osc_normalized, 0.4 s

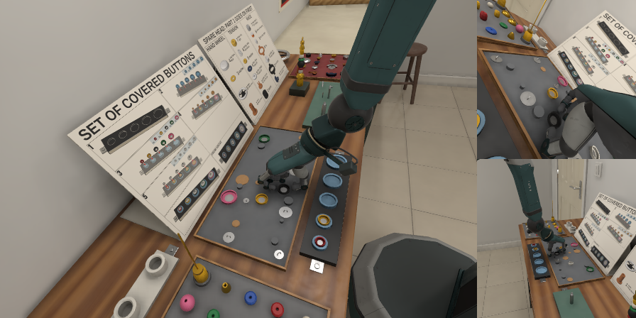R 466 326 7, 2 2 -100, 80 60 3, 22, tips 17 21 107, 17 72 107, 7 43 74. Camera 253 643 474, 55 -49 -68, -74 -67 -12

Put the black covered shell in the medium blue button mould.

[0.000, 0.000, 0.000, 0.000, 0.000, 0.000, 0.70, -0.001, 0.031, 0.000, 0.000, -0.039, 0.000, 0.000, 0.000, 0.000]
